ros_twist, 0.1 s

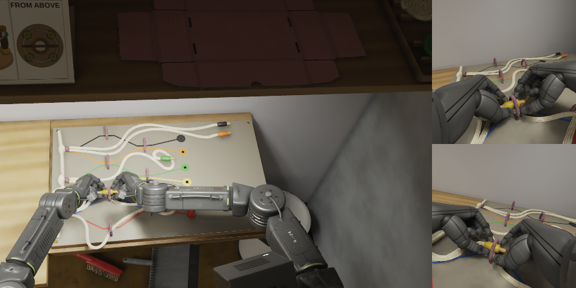R 599 170 23, 10 56 -82, 98 -19 0, 13, tips 13 22 105, 13 57 106, 6 36 62, -8 33 55, -18 33 50. L 604 201 24, -5 -62 -78, -100 8 0, 5, tips 12 -26 105, 13 -51 106, 6 -37 56, -8 -35 50, -18 -34 46. Base. Camera -134 275 1385, 50 -27 -82, -28 -95 14

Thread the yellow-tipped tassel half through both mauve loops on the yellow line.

right_twist: {linear: {x: 0.000, y: 0.000, z: 0.000}, angular: {x: 0.00, y: 0.00, z: 0.00}}
right_gripper: {position: 0.013}
right_thumb: {thumb_x: 0.000, thumb_y: 0.000, thumb_z: 0.000}
right_index: {index_x: 0.000, index_y: 0.000, index_z: 0.000}
right_middle: {middle_x: 0.000, middle_y: 0.000, middle_z: 0.000}
right_ring: {ring_x: 0.000, ring_y: 0.000, ring_z: 0.000}
right_little: {little_x: 0.000, little_y: 0.000, little_z: 0.000}
left_twist: {linear: {x: -0.003, y: -0.006, z: -0.003}, angular: {x: 0.00, y: 0.00, z: 0.00}}
left_gripper: {position: 0.000}
left_thumb: {thumb_x: 0.000, thumb_y: 0.000, thumb_z: 0.000}
left_index: {index_x: 0.000, index_y: 0.000, index_z: 0.000}
left_middle: {middle_x: 0.000, middle_y: 0.000, middle_z: 0.000}
left_ring: {ring_x: 0.000, ring_y: 0.000, ring_z: 0.000}
left_little: {little_x: 0.000, little_y: 0.000, little_z: 0.000}
cmd_vel: {linear: {x: 0.000, y: 0.000}, angular: {z: 0.00}}
